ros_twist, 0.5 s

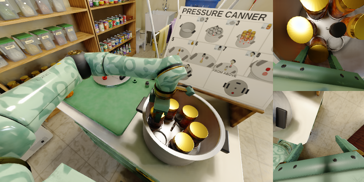R 365 -369 200, 0 1 -100, 42 -91 -1, 110. L 439 24 98, -1 -1 -100, -100 -9 1, 62. Base. Head 21 46. Camera 185 28 473, 65 24 -72, 35 -94 0

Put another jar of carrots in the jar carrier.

right_twist: {linear: {x: 0.000, y: 0.000, z: 0.000}, angular: {x: 0.00, y: 0.00, z: 0.00}}
right_gripper: {position: 0.110}
left_twist: {linear: {x: 0.001, y: 0.000, z: 0.000}, angular: {x: 0.00, y: 0.00, z: 0.00}}
left_gripper: {position: 0.077}
cmd_vel: {linear: {x: 0.000, y: 0.000}, angular: {z: 0.000}}
head: {pan: 0.00, tilt: 0.00}
